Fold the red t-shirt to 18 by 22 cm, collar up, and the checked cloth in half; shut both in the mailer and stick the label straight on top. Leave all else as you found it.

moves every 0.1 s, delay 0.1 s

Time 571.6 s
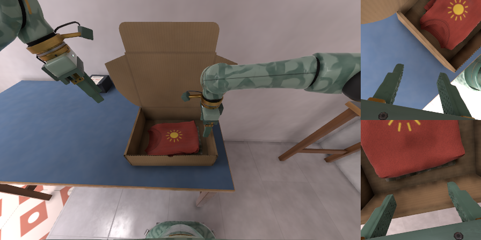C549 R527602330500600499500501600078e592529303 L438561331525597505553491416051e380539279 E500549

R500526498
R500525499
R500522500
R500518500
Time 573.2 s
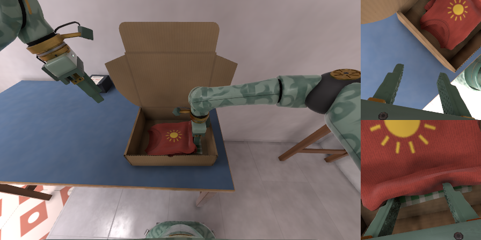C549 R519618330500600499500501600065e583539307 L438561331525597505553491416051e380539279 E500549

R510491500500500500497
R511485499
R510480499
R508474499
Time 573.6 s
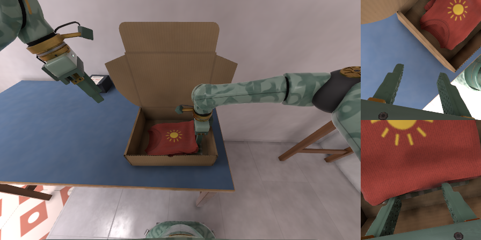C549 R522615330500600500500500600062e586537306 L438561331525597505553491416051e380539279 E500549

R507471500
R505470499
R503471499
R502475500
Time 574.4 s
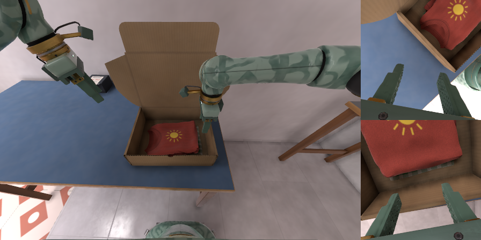C549 R525596330500600500500500600062e591525303 L438561331525597505553491416051e380539279 E500549

hold
R501505500500500500503
R502512501500500500512
R502519501
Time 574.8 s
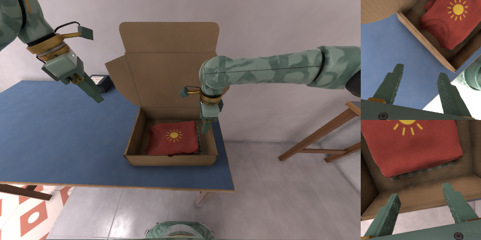C549 R525597330500600500500500600074e591526303 L438561331525597505553491416051e380539280 E500549

R502523501500500500511
R502527501e499514502
R501529501
R500528500
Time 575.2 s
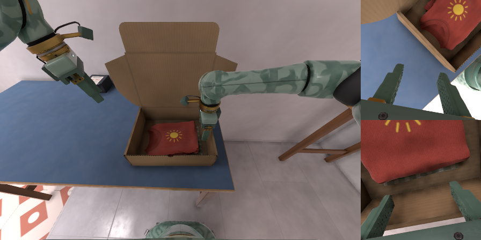C549 R526608331500600499500501600085e591531304 L438561331525597505553491416051e380539279 E500549

R499526499
R499521500
R498515500
R495507500
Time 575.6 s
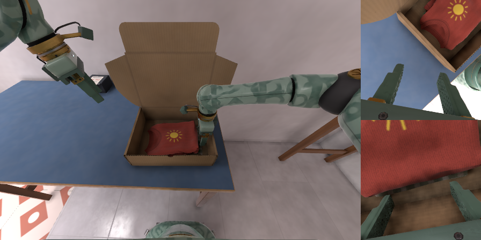C549 R526618331500600499500501600085e589538305 L438561331525597505553491416051e380539279 E500549

R492502499
R490499499
R490499500
R489499500
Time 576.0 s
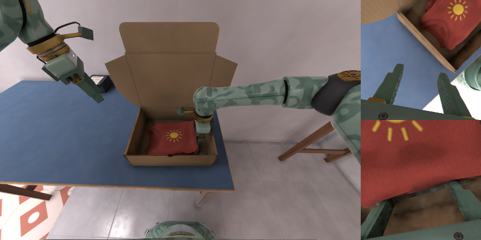C549 R522619331500600499500501600085e587540306 L438561331525597505553491416051e380539280 E500549

R490499499
R490498499
R490498500
R489499500
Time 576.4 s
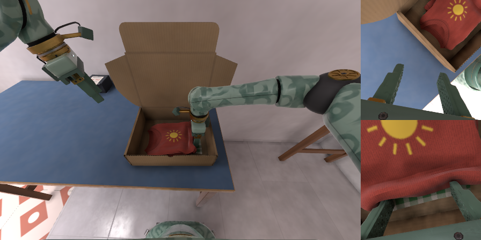C549 R518619331500600499500501600085e583540307 L438561331525597505553491416051e380539280 E500549

R490500499
R494499499
hold
hold
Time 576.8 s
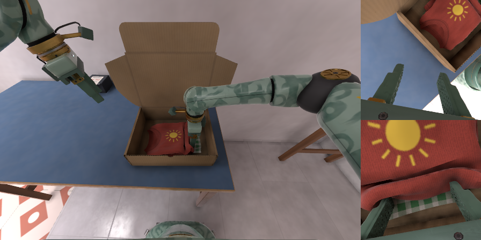C549 R515618331500600500500500600085e580540308 L438561331525597505553491416051e380539279 E500549

R500500500
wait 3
R505498499
R510496499
R514494500
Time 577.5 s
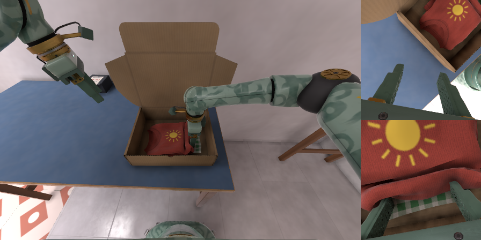C549 R515618331500600500500500600085e580540308 L438561331525597505553491416051e380539279 E500549

R515491500500500500497
R514485499
R512480499500500500497
R509477499
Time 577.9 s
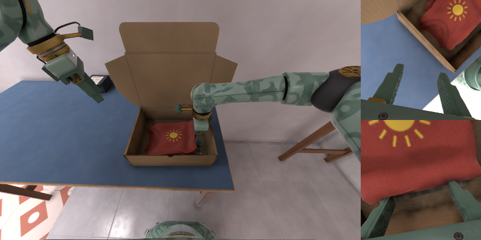C549 R521615331500600500500500600082e586537306 L438561331525597505553491416051e380539279 E500549

R507476499500500500491
R506475500
R505475499500500500492
R503477499
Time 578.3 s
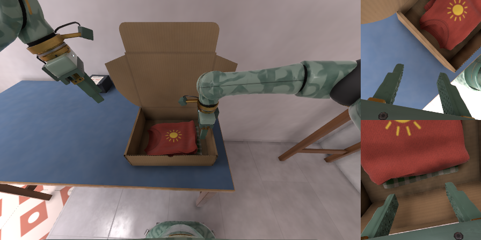C549 R524605331500600500500500600072e590531304 L438561331525597505553491416051e380539279 E500549

R502479500500500499496
R501483500
R501488499
R501493499
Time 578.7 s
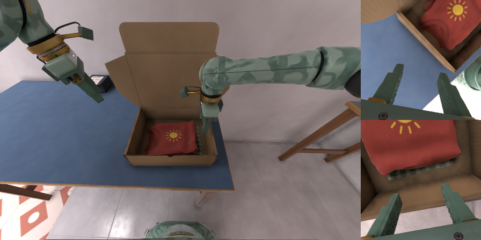C549 R525596331500600500500500600060e591526303 L438561331525597505553491416051e380539279 E500549

R500497499
hold
hold
R504493500500500502500 L500498499500502499500
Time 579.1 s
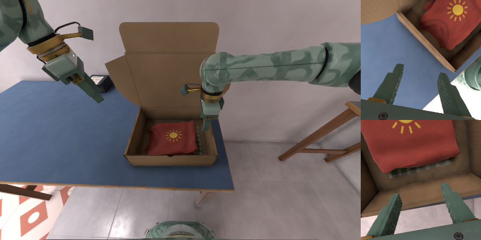C549 R525595331500600500500500600060e591525303 L438561331525597505553491416051e380539279 E500549

R508485500500500505497 L499495500500504498500
R513477499500500508500 L498493500501506497500
R515472499500500509500 L498491501501507497500
R517467500500500510500 L497490503501508496500
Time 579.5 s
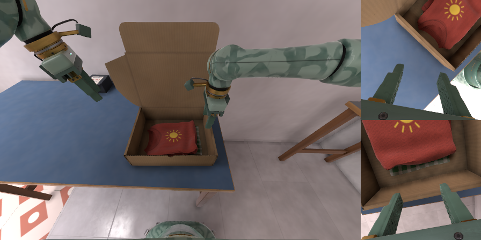C549 R528589331494600500500500600057e597524300 L437559331527596504548490413051e380539279 E500549

R519465500500499511496 L496489505501509495500
R520465500500499511500 L496489506502509495500
R520466500499500511497 L496488506502509495500
R519467500499500511500 L495488507502509495500
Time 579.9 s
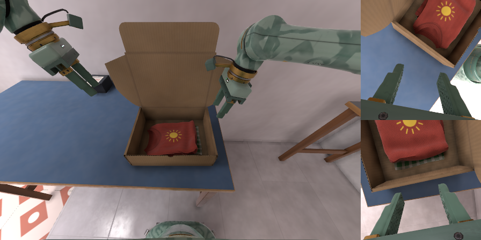C549 R536575331479598500499500600053e609522292 L436555333534594502537488408051e380539280 E500549

R519467501500500510500e519494481 L495487508502509494500
R521467504500500510500 L495486509504510494500
R522465508500500511500 L494485510505510493500
R523464514500500512500 L493484513505510492500
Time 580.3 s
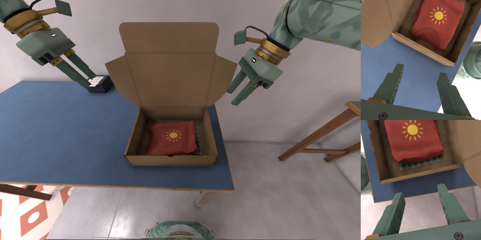C549 R544562332464593500499500600050e618520284 L434550337542591500522490403051e382538282 E500549

R523464520500500511500 L493483515506511492500
R522467524500500510500 L493484518506510493500
R519471527500500509500 L494486520506509493500e510491510
R512481530500500507500 L496490522504506495500
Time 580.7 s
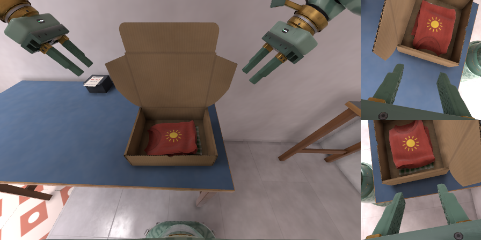C549 R554547340449586500500500600050e620520281 L431544343552585500506496400051e385537285 E500549

R506489533500500504500 L498493526503503497500
R501495539e470503528 L501498534
R497500542e463506532 L503501538
R491507530e472510523 L508508527
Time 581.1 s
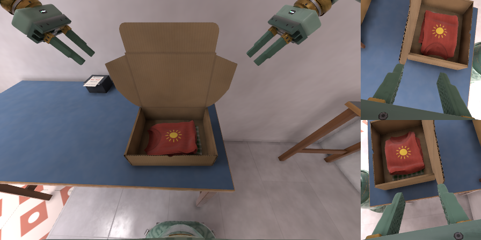C549 R557541354443582499499500600050e611519289 L430541354557582500500500400051e393532292 E500549

R488513513e488513511 L511513511
R487516501e499514504 L512517501
R487516499 L512515499
R492512500 L508511499
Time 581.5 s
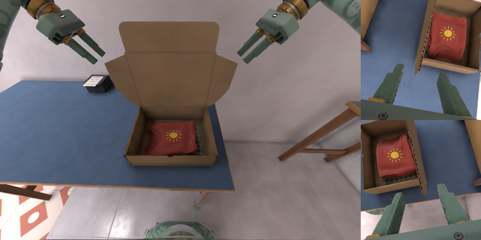C549 R553545361443582499499500600050e604524296 L434546361556583500500500400051e399533297 E500549

hold
hold
hold
hold
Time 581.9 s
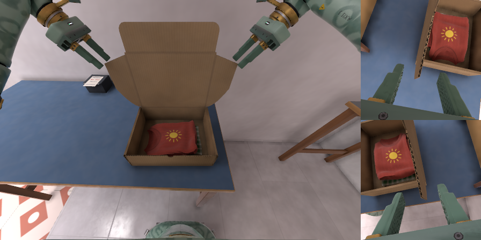C549 R551548362444583500500500600050e604525296 L436549361556583500500500400051e399536296 E500549

R496505499500500500490 L504505500500500500489
R492511497500500500478 L508511500500500500477
R490515498 L510514500
R490514499500500500489 L510515500500500500489
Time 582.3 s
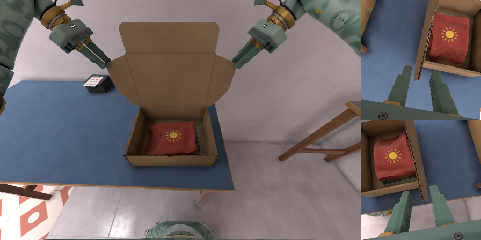C549 R550551361444583500500500600028e604527296 L437551361556583500500500400028e399538297 E500549

R490513499 L510514500
R491512499500500500493 L509512499500500500493
R493510499 L507509499
R495507499 L505506499
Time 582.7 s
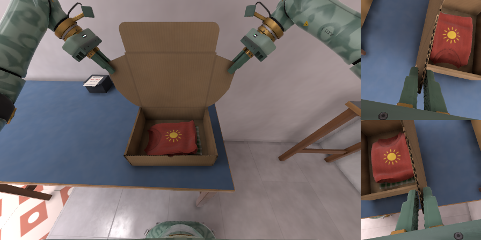C549 R546557361444583499500500600010e604530297 L441557361556583500501500400010e399543297 E500549

R497503499 L503503499
R499501499 L502501499
R500500499500501500500 L501500499500499499500
R500500499500502500503 L500500498501498500503
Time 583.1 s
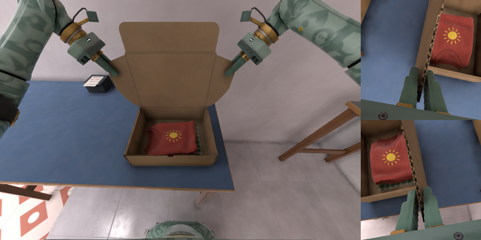C549 R544559361444583499500500600010e604531297 L443559361556583500501500400010e399544297 E500549

R500500498500504500503 L499500497501496500500
R500499496500507500496 L500499496500493500495
R500499494500510500500 L501499495500490500500
R500499493500513500500 L501499493500487500500
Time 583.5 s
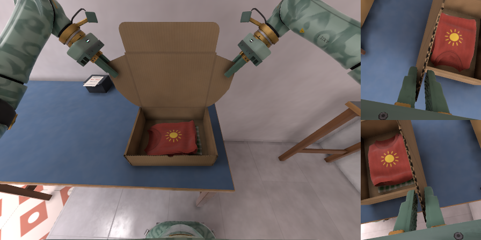C549 R544559360444583503505500600008e606531296 L443559360556583504506500400010e397546295 E500549

R499499492500515501500 L501499492500485499500
R498499492500516501500 L501499492500484499500
R498499492500517500500 L502499492500483500500
R497499492500517500497 L503499492500483500500
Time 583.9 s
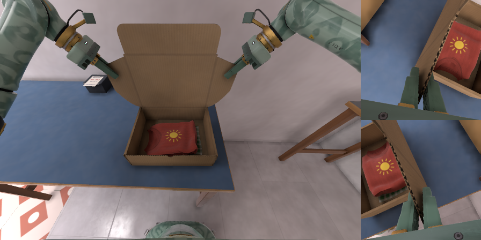C549 R544559358445582514526500597009e613532291 L443559358554582515527500404008e391549290 E500549

R497499492500517500500 L504499492500483499500
R497499493500517500503 L504500492500484499500
R496499493500517500500e506492493 L505500493500484500500
R495500493500517500500e504489494 L505500493500483500500
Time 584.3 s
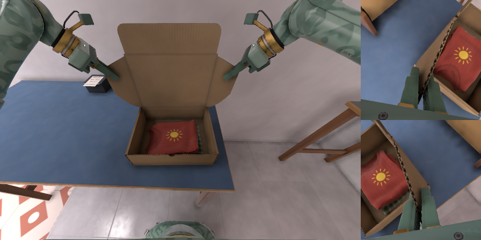C549 R543559355450582527549500587006e617530287 L444559355549582528549500413009e386550285 E500549

R495500494500516500500 L505499494500484500500
R495499494500514500500 L504499494500485500500
R495499495500512500500 L504499495500487500500
R496500496500510500500 L504499497501490500500
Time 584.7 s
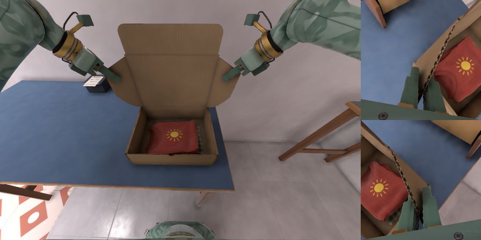C549 R541559352458582538567500574007e618526285 L446559353542582538568500426009e383549282 E500549

R497499498500506500500 L503499498501494500500
hold
hold
L500500500
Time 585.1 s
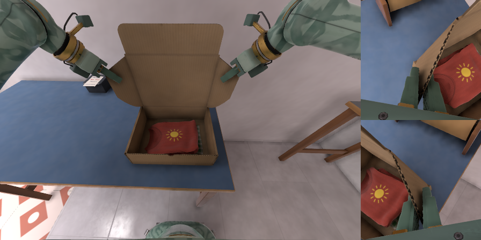C549 R540558352461582542574500567007e618525284 L447559352538582543575500433008e383549282 E500549

R499500499500501499500
R499500498500503499500 L501500500500497500500
R497500497500506500500 L502499499500494500500
R496500495501510500500 L504499497501490500500
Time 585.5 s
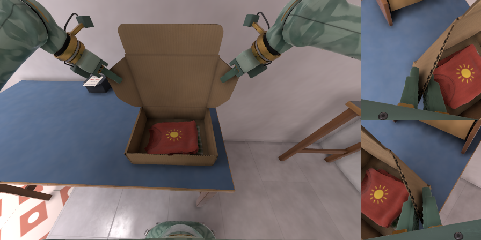C549 R540559351463582543576500565007e618525284 L447559352537582543576500435008e383549282 E500549

R495500494501513500500 L505500495501486501500
R494500494501515500500 L506500494502484500500
R493500494501516500500 L506500494502484500500
R492500494501517500500 L506500494501483499500
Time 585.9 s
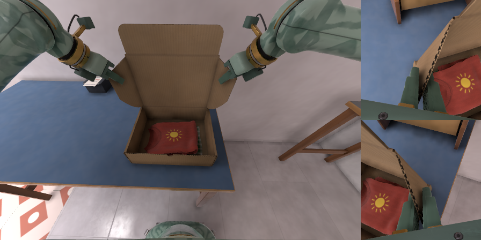C549 R538559349471581551587500550007e617522285 L449559350528581551587501451008e383547282 E500549

R492500495501517500500 L507500495501483499500
R493500495501517500500 L507500496501483500500
R493500495501517500500 L507500496501483500500
R492501496501517500500 L507500496501483499500
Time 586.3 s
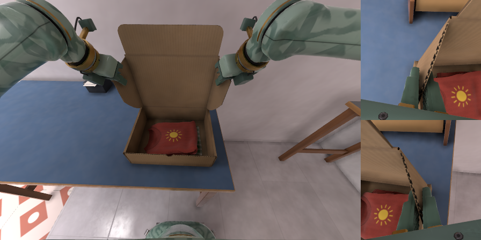C549 R535559347484580557596500527007e612517288 L452559348515580558596501474008e385545284 E500549

R491501497501517500500 L508500496501483499500
R492501497501517500500 L507500497501483499500
R492500498500516501500 L507500499501484499500
R494500499500510501500 L505500499500489500500
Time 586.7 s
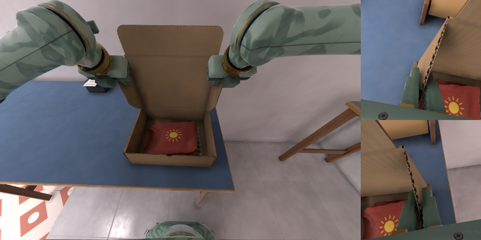C549 R532559346498579561600500503007e604510291 L455559347502579561600500498007e389540289 E500549

hold
hold
R499500500499500500500
hold
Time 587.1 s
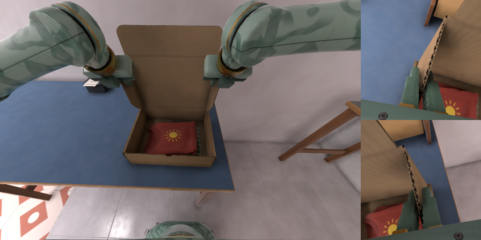C549 R531559346502579561600501497007e600508293 L456559347497579561600500505007e391537291 E500549

hold
R500499499500500500500
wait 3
R499500500
hold
R498500499500501500505 L501500500500499500505
R495501497501506500500 L505500502501498499500
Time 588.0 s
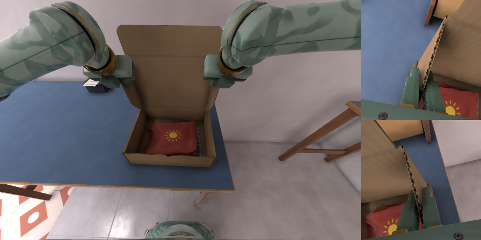C549 R531559346502579561600501496007e600508292 L456559347497579561600500504007e391538291 E500549

R492502496501510499504 L508501504502497499504
R489501497501511500500 L509501504502496499500
R488500500500510500505 L510500502501496500505
R488499502500507500500 L511499502500496500500
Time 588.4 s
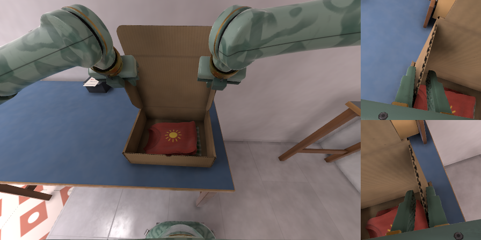C549 R529560345509578562599501485018e594504294 L459560348496578562600499508017e394537293 E500549

R488499503500503500503 L510499502500497500503
R489499503 L511499501
R490500503 L510499501
R491500503 L509499502
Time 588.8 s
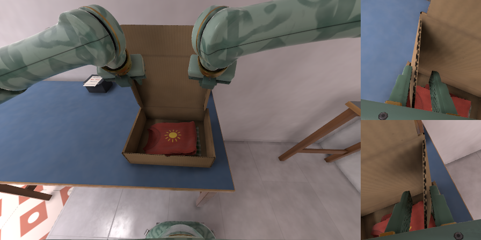C549 R525560346513578561598501478028e587502296 L462560349493578562599499513027e398535296 E500549

R493499502 L508499501
R495499502 L506500500
R498499500 L503500499
R501499498 L499500498500502499500
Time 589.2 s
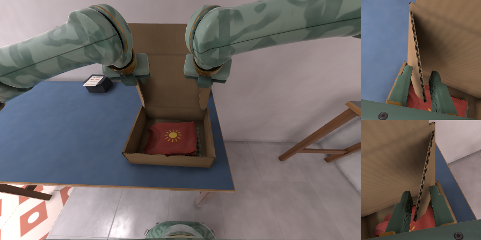C549 R522560347513578561598501478027e584502297 L465559350492578562599499513027e401534298 E500549

R504499497500498500500 L496500497500503500500
R505499496500497500500 L494500496499503500500
R507500496500497500500 L493500496499503500500
R507500496500497500500 L493500496500503500500
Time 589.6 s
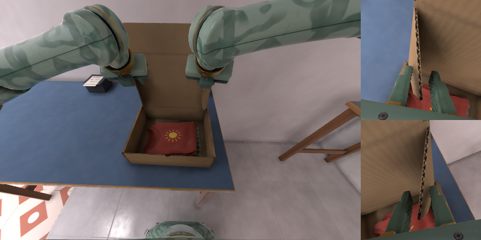C549 R523560346512578561598501480027e586502296 L464560350494578562599499510026e399535296 E500549

R507500497500497500500 L492500497
R507499498500497500500 L493500498500502500500
R506499499 L495500498500502500503
R503500499 L497500498500502500500
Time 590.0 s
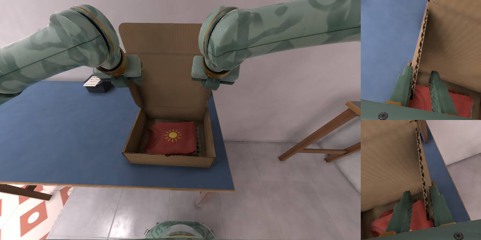C549 R526560345509578562599501484027e591503295 L460560349496578562600499507026e395537294 E500549

R501500499
hold
L500499500
hold
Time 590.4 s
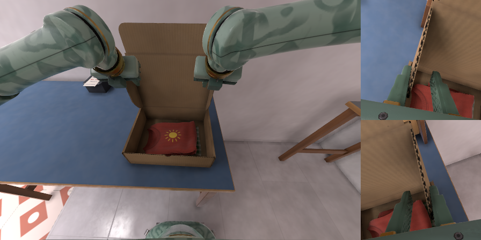C549 R527560345509578562599501484027e592504295 L460560348497578562600499505029e394537293 E500549

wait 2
R500499500500499500500 L500499500
R500499501 L500499501 B498500500
R500499503 L501499503 B497501499
R500499504 L501499503 B495501499
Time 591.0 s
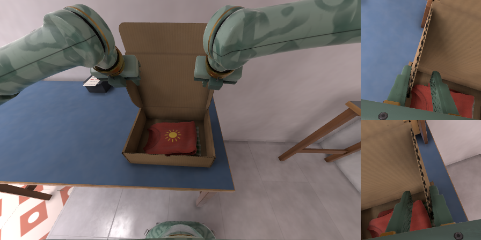C549 R527560346509578562599501485027e592504295 L459560349497578562600499505029e394537293 E500549

R500499506 L501500505 B494502499
R500500507 L501500506500499500500 B492502499
R500499508 L501499507 B491502498
R501499509 L501499509 B490502498
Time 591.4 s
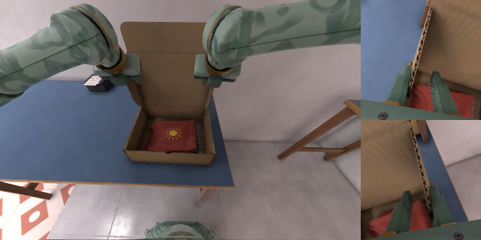C549 R527560349509578562599501485027e592505296 L460560351497578562600499506029e395538295 E500549

R501499511500499500500 L501499510 B489503498
R501499512 L501499511 B488504498
R500499513 L501499511 B486504498
R500499514 L501499512500499500500 B485504497
